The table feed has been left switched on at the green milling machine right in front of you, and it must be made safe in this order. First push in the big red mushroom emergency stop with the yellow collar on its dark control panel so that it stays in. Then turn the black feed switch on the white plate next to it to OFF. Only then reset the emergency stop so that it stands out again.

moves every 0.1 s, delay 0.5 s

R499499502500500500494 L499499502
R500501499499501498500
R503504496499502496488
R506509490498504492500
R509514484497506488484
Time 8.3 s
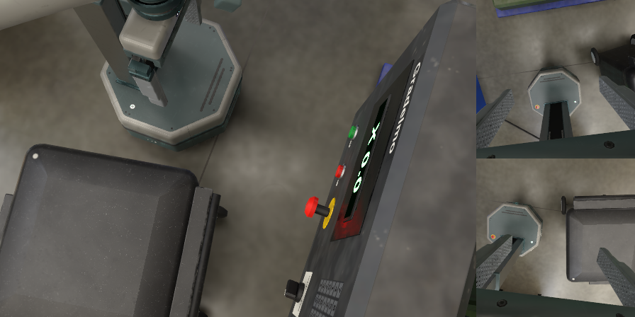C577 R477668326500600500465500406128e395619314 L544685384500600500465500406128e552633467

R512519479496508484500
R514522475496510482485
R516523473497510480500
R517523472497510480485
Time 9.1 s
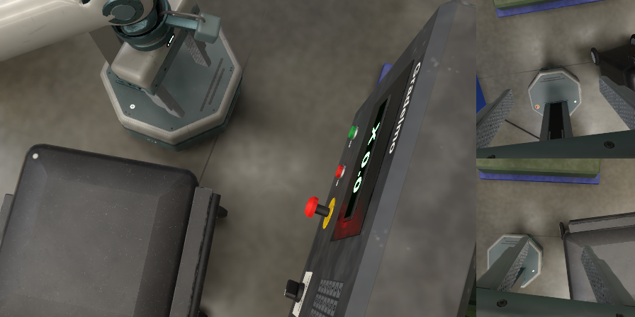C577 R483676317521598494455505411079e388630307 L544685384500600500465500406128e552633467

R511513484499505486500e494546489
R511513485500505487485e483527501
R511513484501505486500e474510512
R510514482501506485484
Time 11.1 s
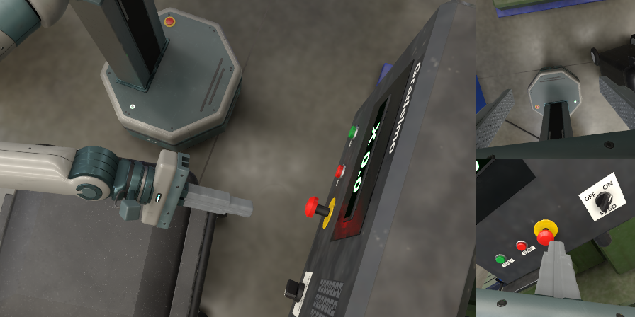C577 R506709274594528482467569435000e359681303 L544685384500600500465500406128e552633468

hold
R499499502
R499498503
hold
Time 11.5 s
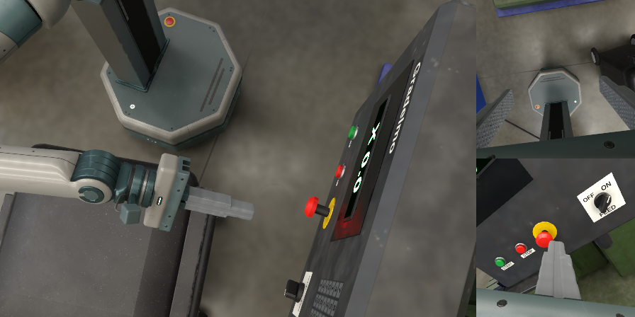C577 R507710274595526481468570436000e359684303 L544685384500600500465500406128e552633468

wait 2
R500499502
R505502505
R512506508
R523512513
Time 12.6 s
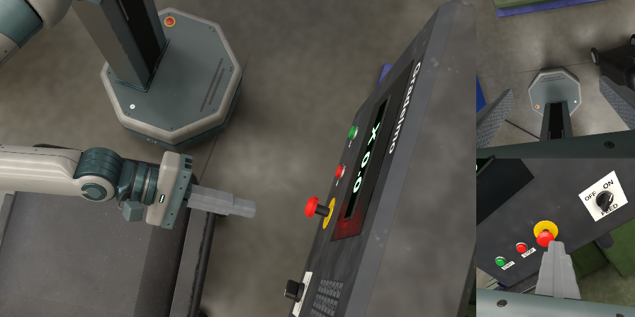C577 R509711275595526481468570436000e362689300 L544685384500600500465500406128e552633468

R523501498
R516499496
R513499496
R511499497
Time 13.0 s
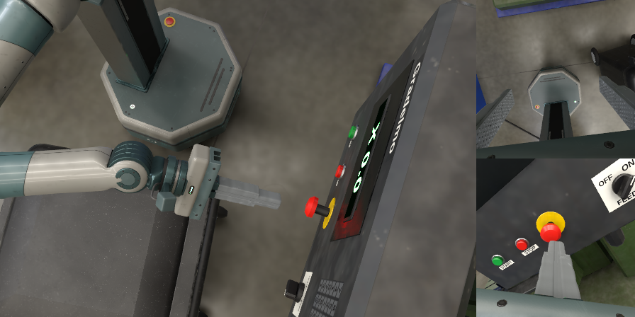C577 R521717280595526481468570436000e372696294 L544685384500600500465500406128e552633468

R509499497
hold
hold
hold
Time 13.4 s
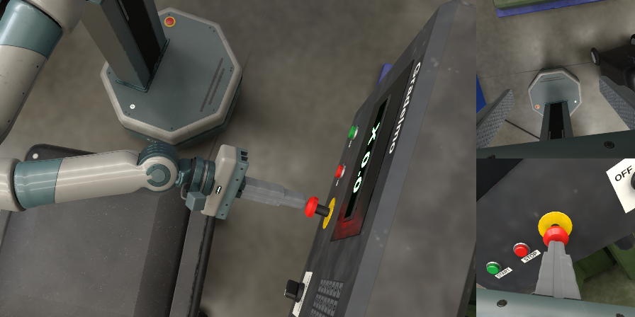C577 R531719279595526481468570436000e382696289 L544685384500600500465500406128e552633468

R495499501
R487499501500500500510
R475499494499500498509
R467498484499500497512
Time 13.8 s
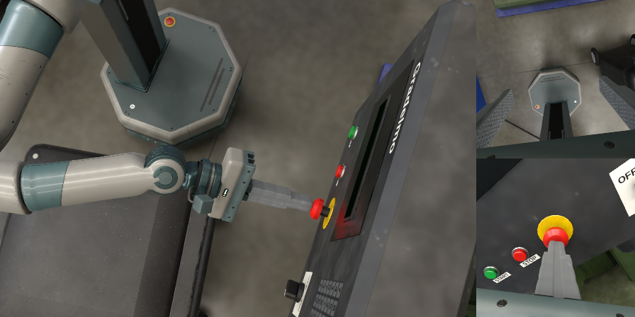C577 R533719278595526481468570436000e385695287 L544684384500600500465500406128e552633468

R466499468498501495500
R471500454498501494521
R477502445498502494500
R480502443499502494510 L502500501
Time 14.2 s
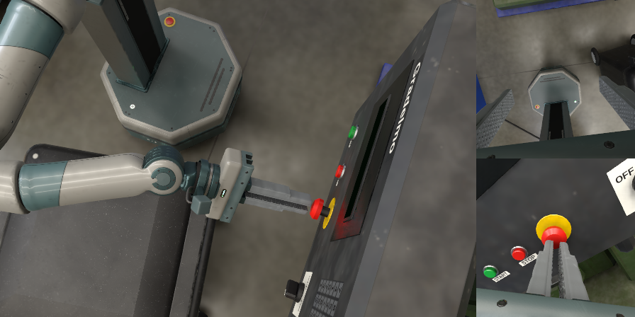C577 R532719278595527481468570436010e383695288 L545685384500600500465500406128e552633468

R487501446499502495500
R495499451498501495500
R508498463498501496500
R518498475499501497496
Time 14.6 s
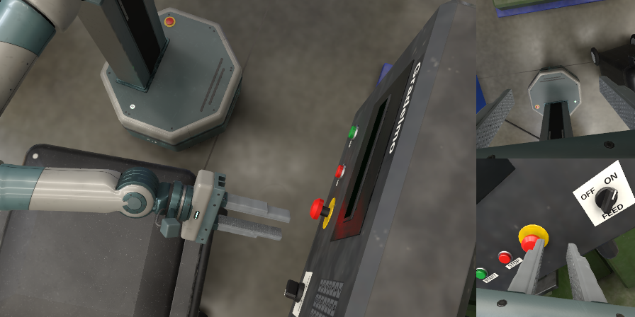C577 R519719263596519480472570434034e372696294 L543684384500600500465500406128e552633468

R522498486
R520498492
R512498497
L498499502
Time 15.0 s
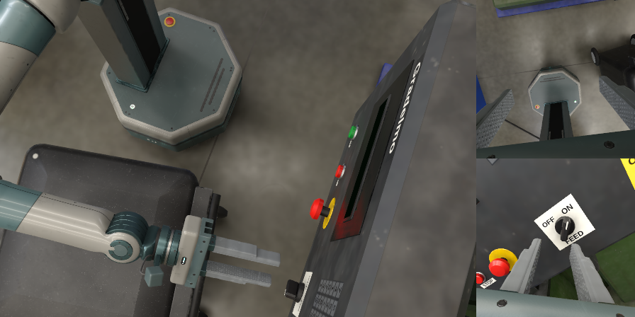C577 R517720247597514479475571434044e373694293 L544685384500600500465500406128e552633468

hold
R499497502500500500460
R499498501
hold
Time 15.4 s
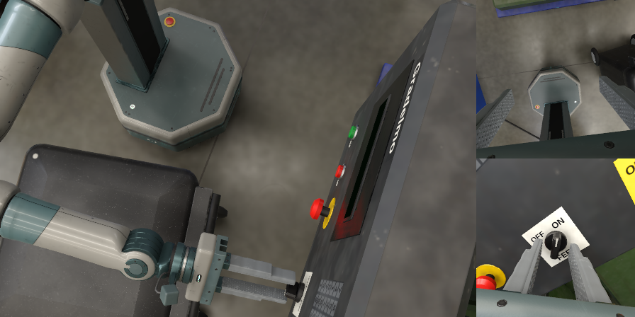C577 R524720241597512478476571434040e381696289 L544685384500600500465500406128e552633468

hold
hold
R500498502500500500500
hold
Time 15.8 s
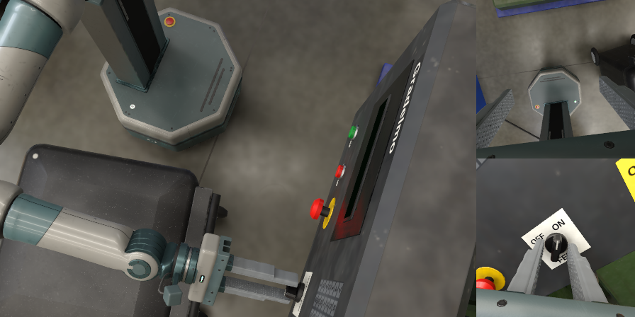C577 R525720240597512478476571434011e382696289 L544684384500600500465500406128e552633468

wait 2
R500498502494500502500
R500498502488500504500
R500498502479500507500
R500498501473500510500
R499498501466500512500
R499498501462500513500e501509501
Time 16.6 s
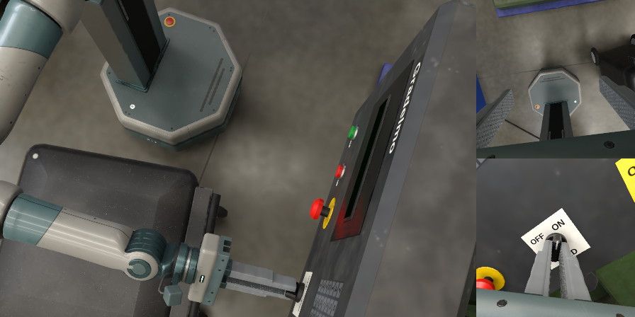C577 R525720240597512477475571434012e382696289 L544685384500600500465500406128e552633468

R500498502460500514500e501514501
R500498502460500514500
R500498502460500514500e503513500
R500498502460500514500
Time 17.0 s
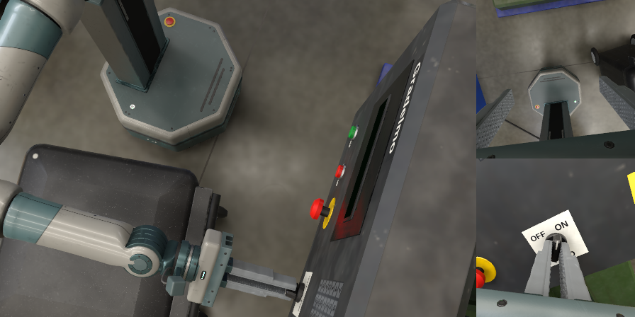C577 R525720240595515474470549419012e382696289 L544685384500600500465500406128e552633468

R500498502463500514500
R500498502465500513500
R500498502469500512500
R500498502471499511500
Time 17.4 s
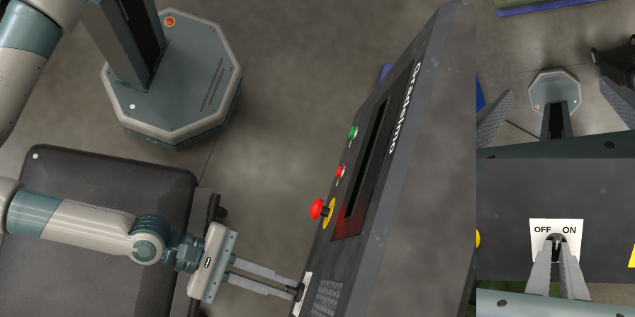C577 R525720240592518466465501406012e382700289 L544684384500600500465500406128e552633468

R500498502476499509500
R500498502481499506500
R500498502488500504500
hold
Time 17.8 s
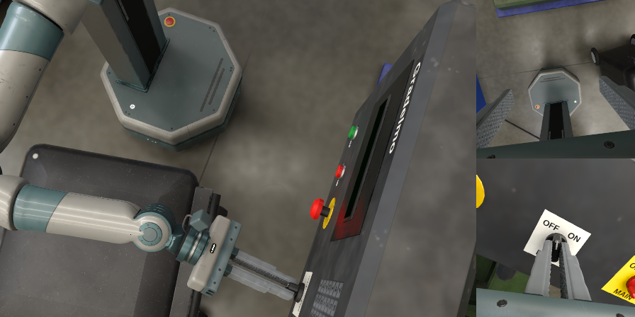C577 R525720240590516459468460414012e382704289 L544685384500600500465500406128e552633468

hold
hold
R499498502500500500500
hold
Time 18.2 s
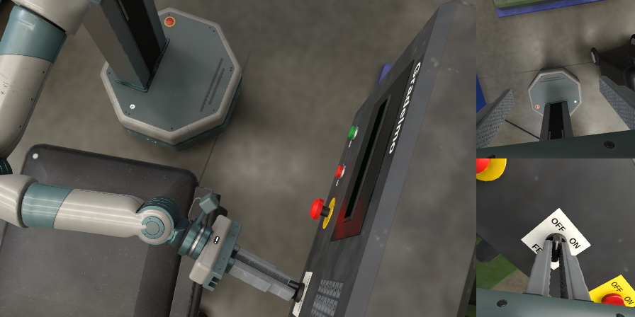C577 R525720240588513454475431432012e383713291 L544685384500600500465500406128e552633468

hold
hold
R500498502
R499498502
hold
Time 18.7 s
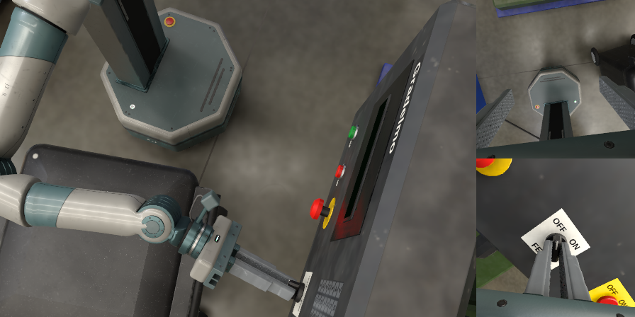C577 R525720240588513454475429434012e383714291 L544685384500600500465500406128e552633468

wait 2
R499498502500500500528
R498498503500500500532
R491498505501500500500
R482498509502501500507
R474498517506501500500e479496510
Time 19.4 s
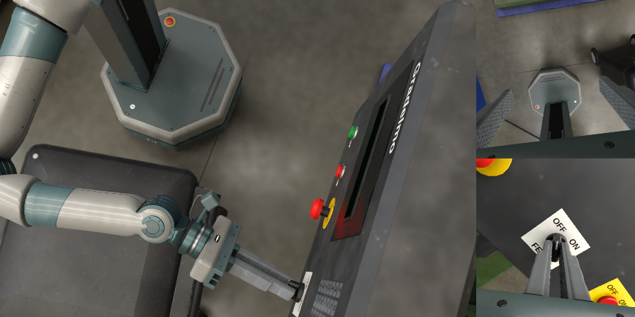C577 R525720240588513454475429434012e382714291 L544685384500600500465500406128e552633468

R472498526509502501505e474490511
R483497537514503501500e486482504
R498496544518504502504e499480496
R511496550522505502500e514478488
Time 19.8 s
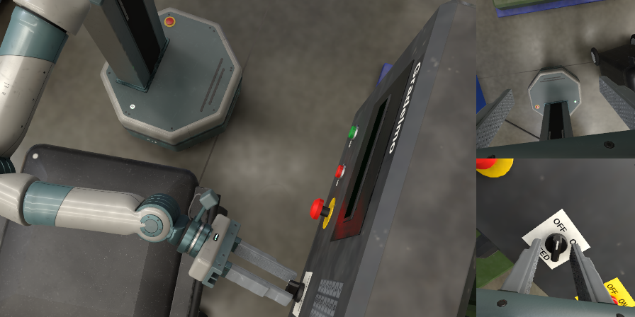C577 R523720241588513454475430433051e382714291 L544685384500600500465500406128e552633468

R517497551523505503505e524478484
R518498552523505503500
R518497551522505503503
R520497544521505502500 L498499502
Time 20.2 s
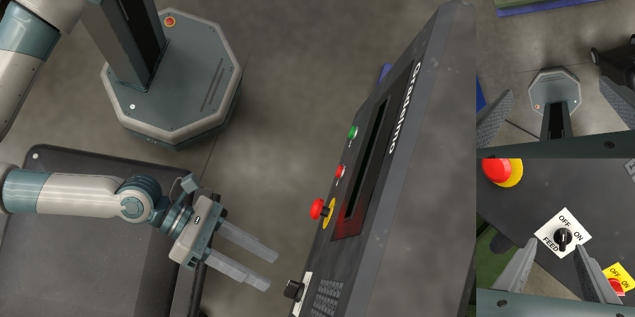C577 R515720250586520453474438426060e373712295 L544684384500600500465500406128e552633468

R524497534519504502500
R529497518515503502500
R531498505511502501496
R529498496506501501500
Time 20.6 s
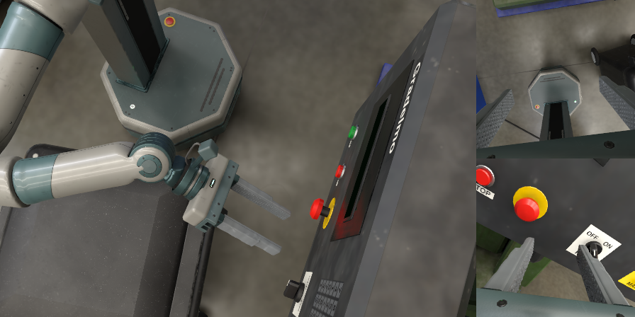C577 R521719267583535456470460413068e380705291 L544685384500600500465500406128e552633468

R523499494503500500500
R514498496
hold
hold
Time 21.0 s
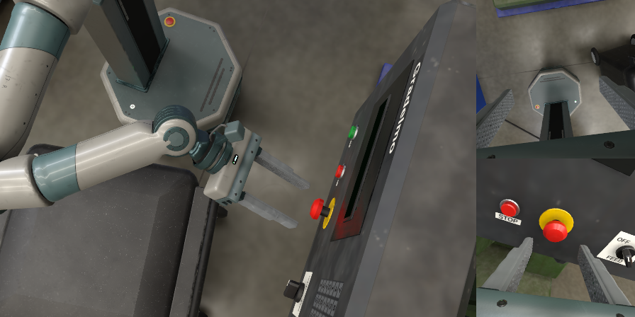C577 R530718278579546460466479408067e393694285 L544685384500600500465500406128e552633468

R499498502499500500460
hold
R500499502500500500500
hold
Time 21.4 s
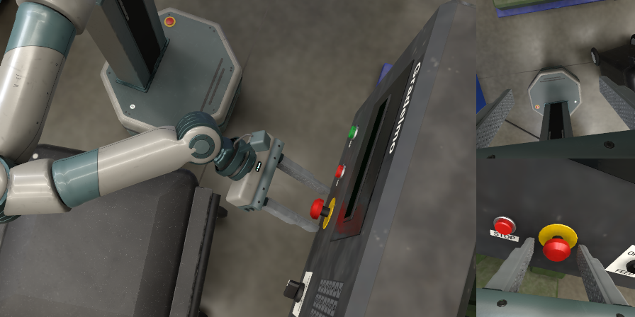C577 R538719275579548462466483408064e401688282 L544685384500600500465500406128e552633468

hold
hold
R496499504500500500500
R493498505
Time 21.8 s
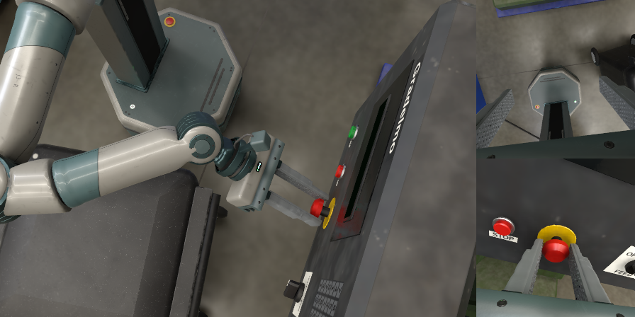C577 R538718275579548461466482408039e402688282 L544685384500600500465500406128e552633468

R491498505
R490498506
hold
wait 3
R499498503500500500528
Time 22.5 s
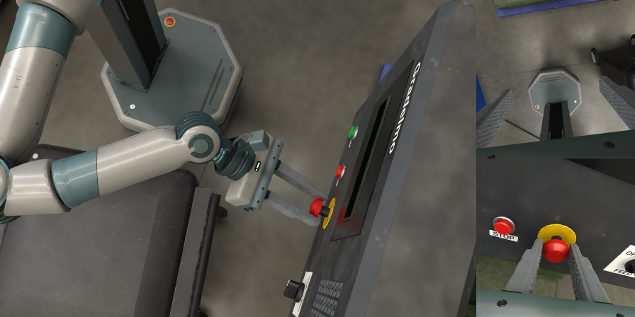C577 R537718275579547461466482408039e401688282 L545685384500600500465500406128e552633468

hold
hold
R499498501
R496499502500500500508
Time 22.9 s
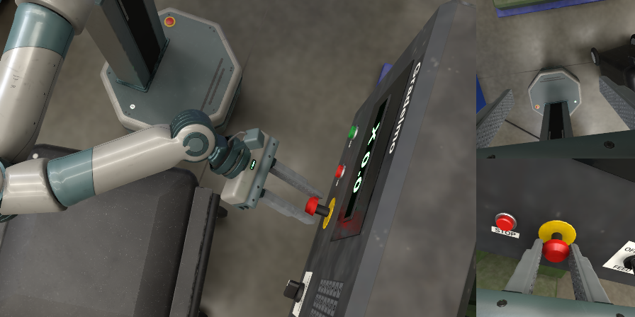C577 R536718276579548461466482408039e400689283 L544685384500600500465500406128e552633468

R488499505
R477499510500500500520
R464498514
R456498517500500500523e464531514
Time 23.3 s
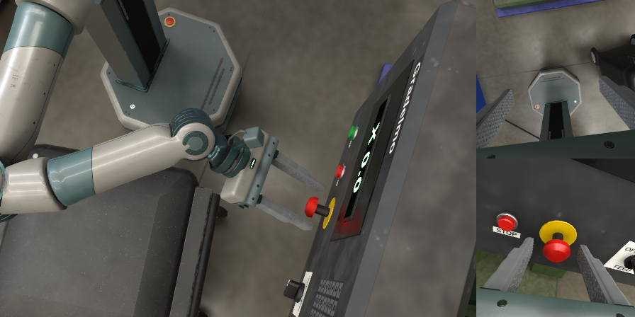C577 R535718277579548461466482408067e400689283 L544685384500600500465500406128e552633468

R452498519e459536516
R457498518500500500510e466534517
R465500514e472525515
R478499510
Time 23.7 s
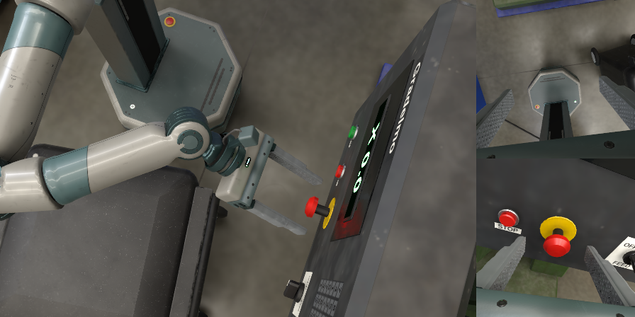C577 R532718277579548461466483408095e396691283 L544685384500600500465500406128e552633468

R489500506
hold
hold
hold
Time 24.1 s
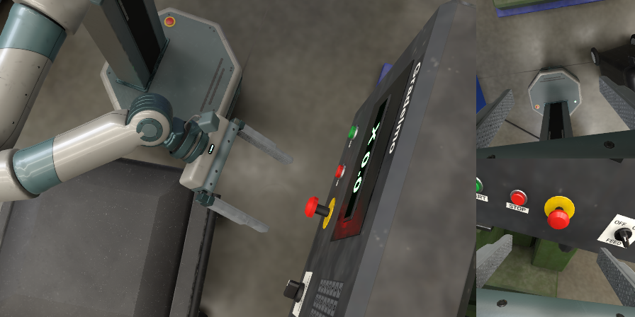C577 R516718283579548461465483408128e383703289 L544685384500600500465500406128e552633468

hold
hold
hold
hold
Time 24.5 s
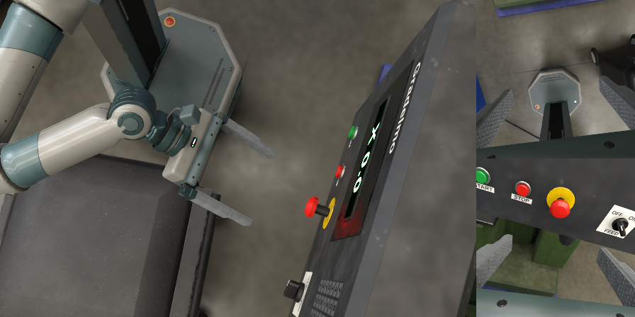C577 R511718285579548461465482408128e378707292 L544685384500600500465500406128e552633468

hold
hold
hold
hold
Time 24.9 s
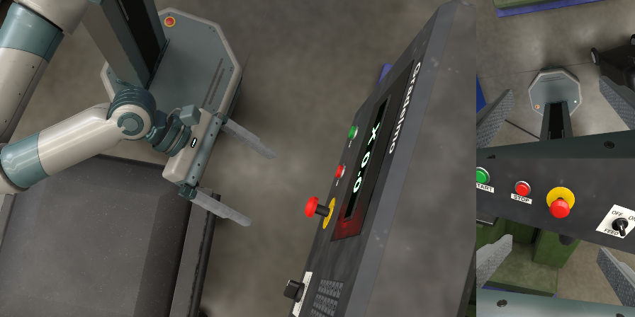C577 R511718285579548461465482408128e378707292 L544685384500600500465500406128e552633468

hold
hold
hold
hold
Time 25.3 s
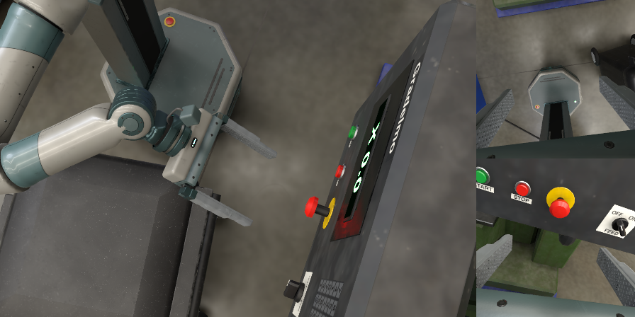C577 R511718285579548461465482408128e378707292 L544685384500600500465500406128e552633468

hold
hold
hold
hold
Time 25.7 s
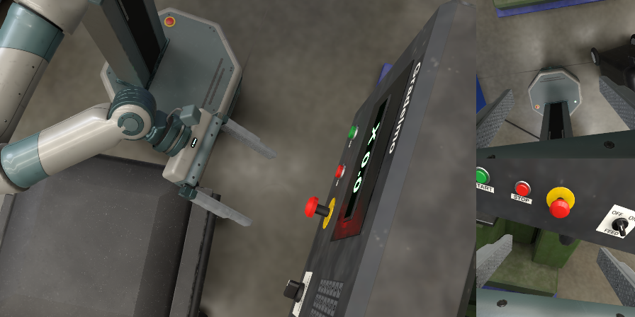C577 R511718285579548461465482408128e378707292 L544685384500600500465500406128e552633468

done
